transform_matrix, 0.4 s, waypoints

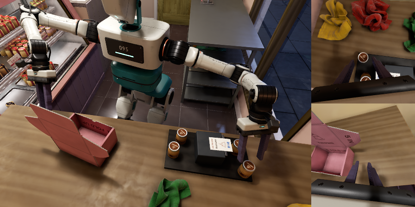R 499 -213 146, 50 21 -84, 1 -97 -24, 32. L 354 653 113, 32 19 -93, 51 -86 0, 68. Base. Camera 812 452 767, -63 -27 -73, -40 91 1
right matrix: 0.866 0.014 0.499 0.499 -0.107 -0.971 0.213 -0.213 0.488 -0.238 -0.840 0.146; gripper: 0.032
left matrix: 0.798 0.509 0.322 0.354 0.470 -0.861 0.194 0.653 0.376 -0.004 -0.927 0.113; gripper: 0.068
base: 0.000 0.000 0.000

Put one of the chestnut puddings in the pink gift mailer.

right matrix: 0.867 0.014 0.499 0.500 -0.107 -0.971 0.213 -0.213 0.487 -0.238 -0.840 0.146
left matrix: 0.798 0.509 0.321 0.373 0.471 -0.861 0.194 0.664 0.375 -0.003 -0.927 0.059
